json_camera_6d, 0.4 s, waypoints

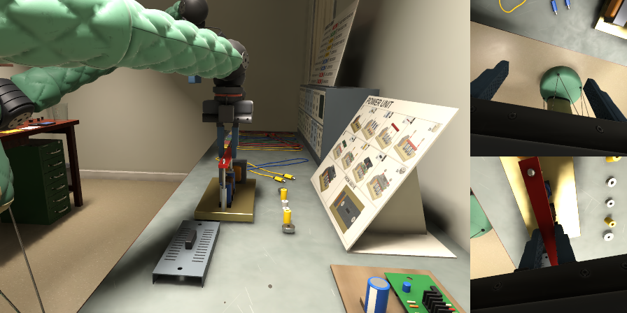R -17 -9 735, -1 97 24, 100 4 -9, 19. L -128 -248 1001, -1 97 24, -4 24 -97, 110. Camera 1107, 1 -97 -24
{"right": {"position": [-0.017, -0.009, 0.735], "rotation": [0.099, -0.237, 0.967, 0.995, 0.036, -0.093], "gripper": 0.019}, "left": {"position": [-0.128, -0.248, 1.001], "rotation": [0.999, 0.022, -0.036, -0.040, 0.240, -0.970], "gripper": 0.110}}

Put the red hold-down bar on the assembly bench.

{"right": {"position": [-0.013, -0.061, 0.683], "rotation": [0.105, -0.236, 0.966, 0.994, 0.031, -0.101], "gripper": 0.000}, "left": {"position": [-0.128, -0.247, 1.001], "rotation": [0.999, 0.021, -0.036, -0.040, 0.241, -0.970], "gripper": 0.110}}
